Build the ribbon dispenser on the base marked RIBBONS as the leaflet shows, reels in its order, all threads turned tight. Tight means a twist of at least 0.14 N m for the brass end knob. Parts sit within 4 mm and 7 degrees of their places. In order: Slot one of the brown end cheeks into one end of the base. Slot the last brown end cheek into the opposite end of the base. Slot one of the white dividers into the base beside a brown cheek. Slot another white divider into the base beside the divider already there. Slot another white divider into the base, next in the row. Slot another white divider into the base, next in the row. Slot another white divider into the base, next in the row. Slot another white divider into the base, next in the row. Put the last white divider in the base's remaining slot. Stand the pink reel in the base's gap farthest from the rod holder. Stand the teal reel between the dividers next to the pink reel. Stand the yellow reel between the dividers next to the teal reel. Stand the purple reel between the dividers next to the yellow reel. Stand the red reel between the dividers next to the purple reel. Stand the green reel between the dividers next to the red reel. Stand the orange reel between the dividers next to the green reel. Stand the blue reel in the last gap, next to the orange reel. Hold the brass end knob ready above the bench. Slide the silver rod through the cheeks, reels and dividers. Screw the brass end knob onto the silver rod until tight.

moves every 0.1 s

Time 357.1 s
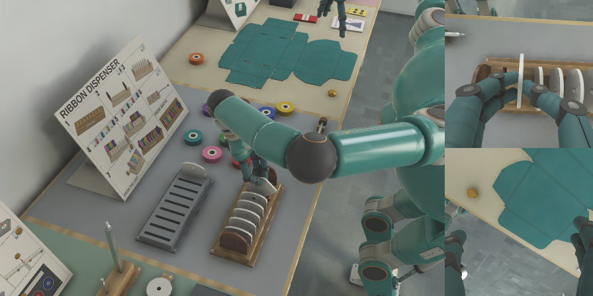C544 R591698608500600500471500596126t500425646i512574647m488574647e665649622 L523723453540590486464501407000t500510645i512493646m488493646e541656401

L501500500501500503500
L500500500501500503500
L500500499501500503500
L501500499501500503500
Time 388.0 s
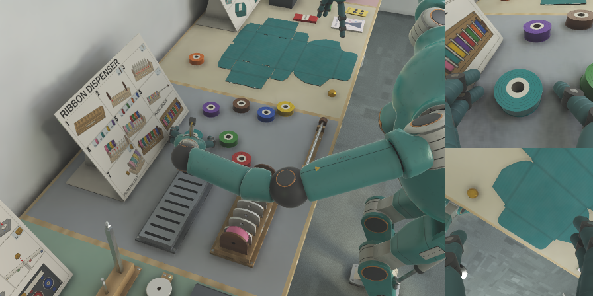C544 R591698608500600500471500596126t500425646i512574647m488574647e665649622 L476742515503546589598515489088t500552645i512446646m488449647e538702425

Lt500500501
Lt500498501
Lt500502501m500509500
Lt500497500m500520500
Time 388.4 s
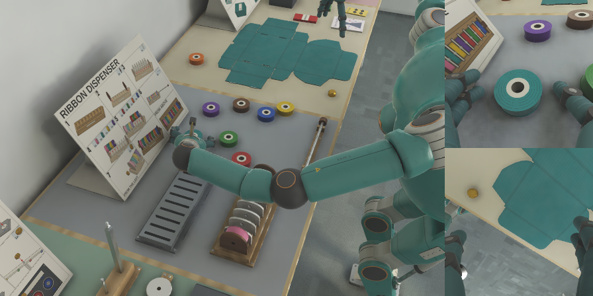C544 R591698608500600500471500596126t500425646i512574647m488574647e665649622 L476742515502546589598516490086t500551646i512446646m488450647e538702424

Lt500478498
Lt500475498
Lt500480498
Lt500490499m500504500
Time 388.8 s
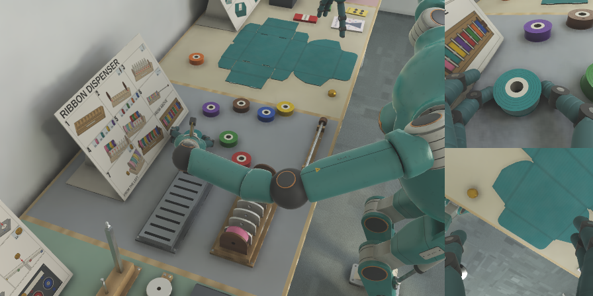C544 R591698608500600500471500596126t500425646i512574647m488574647e665649622 L476742515502546589598516490061t500533645i512446646m488463647e538702424

Lm500510499
Lm500514498
hold
Lm500513498
Lt500493498
hold
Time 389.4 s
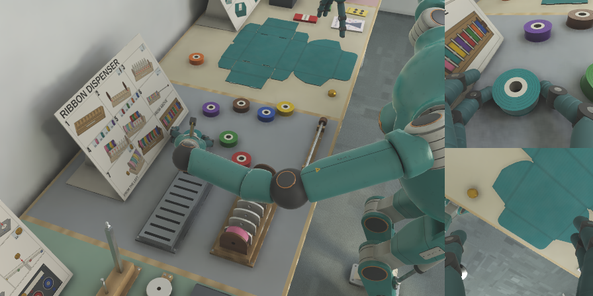C544 R591698608500600500471500596126t500425646i512574647m488574647e665649622 L476742515502546589598516490061t500532645i512446646m488464647e538702424

hold
L499488500e497490497
L499474500
L500459500
